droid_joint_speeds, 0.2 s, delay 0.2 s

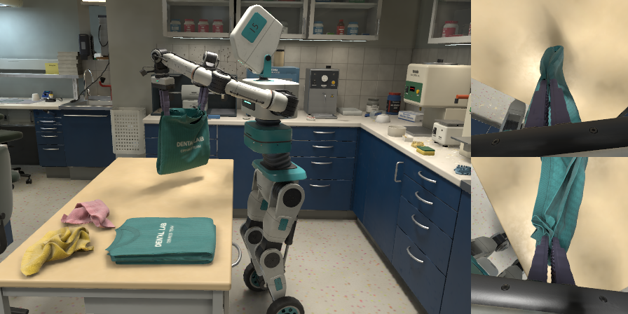R joints 104 36 -65 121 -76 100 49, 364 -82 1163, 23 19 -95, 64 -76 1, 6. L joints 107 -3 -78 37 97 -112 67, 546 21 1163, -8 -4 -100, 39 -92 1, 5. Torso joints 397. Base. Camera 742 1799 1442, -28 -92 -26, -96 28 2

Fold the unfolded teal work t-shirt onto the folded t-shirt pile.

[-0.12, 0.12, 0.11, -0.11, 0.05, 0.00, -0.67, 0.96, 0.18, 0.26, -0.44, 0.38, 0.56, 0.16, 0.61, 1.00, 0.007, 0.000, 0.000, 0.00]
